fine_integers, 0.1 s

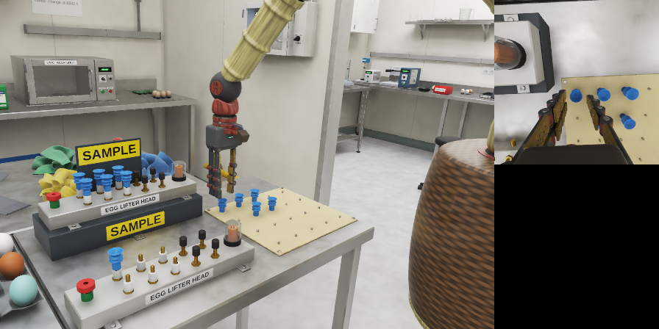R 662 233 928, 0 0 -100, 7 -100 0, 39. Base. Camera -159 793 1319, 75 -59 -31, -60 -80 5
66233,23302,92843,31372,1112,-69,3950,0,0,0

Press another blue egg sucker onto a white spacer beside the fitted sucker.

66163,23347,91479,31370,1113,-75,3950,-4,3,3
